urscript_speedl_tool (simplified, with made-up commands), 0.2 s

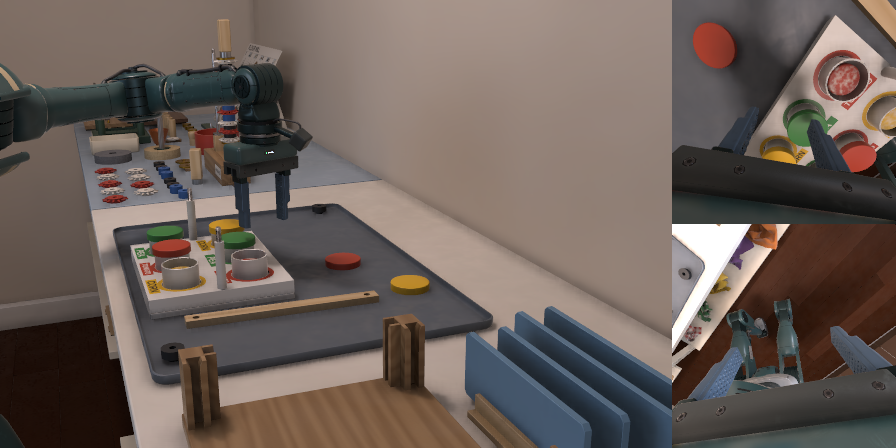R -419 151 698, 0 100 0, -27 0 -96, 110. L -123 348 1222, -1 100 0, -78 -1 -63, 62. Base. Camera 448, -1 29 96, 100 2 0

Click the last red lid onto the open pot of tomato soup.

right: speedl(in_tool([0.000, 0.000, 0.000, 0.00, 0.00, 0.00]), a=5)
right: rq_move(0)
left: speedl(in_tool([0.114, -0.239, 0.026, 0.00, 0.00, 0.00]), a=5)
left: rq_move(90)
set_base([0.000, 0.000, 0.00])
